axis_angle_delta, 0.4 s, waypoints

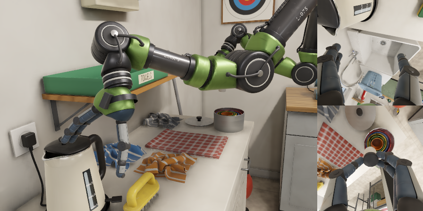R 460 -190 250, 5 1 -100, -65 -76 -4, 27, tips 0 -22 145, 12 22 147, -12 22 147. L 532 686 250, 33 34 -88, -94 6 -33, 126, tips 0 75 145, 12 -74 147, -12 -74 147. Base. Camera 176 1068 482, 44 -86 -26, -89 -44 -5

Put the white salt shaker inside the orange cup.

right position: -1.4 -1.2 -7.3; rotation: -0.10 0.99 -0.01 2.4; gripper: 1.3; thumb: 0.0 1.0 -0.3; index: 0.0 -0.9 -0.2; middle: 0.0 -0.9 -0.2
left position: 0.0 0.0 0.0; rotation: 0.64 -0.77 0.00 0.1
base: 0.0 0.0 0.0
